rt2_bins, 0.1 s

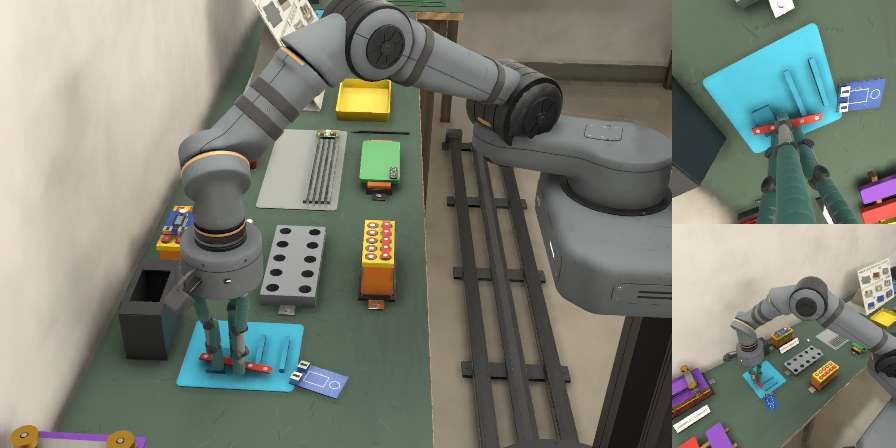R 588 211 25, 1 0 -100, -95 -31 -1, 19. Base. Camera 388 1011 762, 6 -84 -54, -100 -7 0

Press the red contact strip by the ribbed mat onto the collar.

0 121 120 135 127 127 150 255 128 128 128
